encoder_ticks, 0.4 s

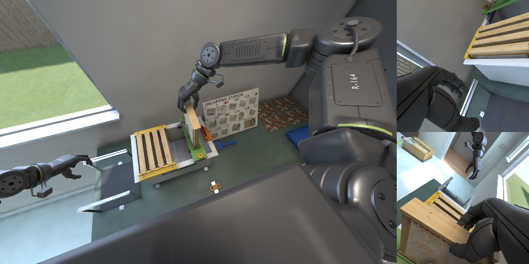R joints 105 44 -116 99 133 -52 -54, 477 -111 467, -10 0 -99, 0 100 0, 24, tips 13 22 104, 19 59 105, 5 58 105, -8 36 47, -18 35 43. L joints 37 88 -65 112 88 -28 -17, 424 360 335, 0 0 -100, -82 58 0, 42, tips 13 -12 104, 20 -67 106, 5 -67 105, -8 -33 56, -18 -33 50. Torso joints 935. Base. Head -19 57. Camera 121 -22 865, 51 -18 -84, -33 -94 0
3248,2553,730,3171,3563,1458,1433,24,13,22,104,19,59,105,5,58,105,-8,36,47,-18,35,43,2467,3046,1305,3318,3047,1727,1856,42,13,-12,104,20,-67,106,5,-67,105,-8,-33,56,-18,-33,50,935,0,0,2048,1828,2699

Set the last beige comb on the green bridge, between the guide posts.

3225,2534,746,3117,3594,1418,1413,9,15,47,94,19,48,103,5,43,98,-8,35,48,-18,35,43,2466,3046,1305,3318,3048,1728,1856,42,13,-12,104,20,-67,106,5,-67,105,-8,-33,56,-18,-33,50,935,0,0,2048,1829,2699
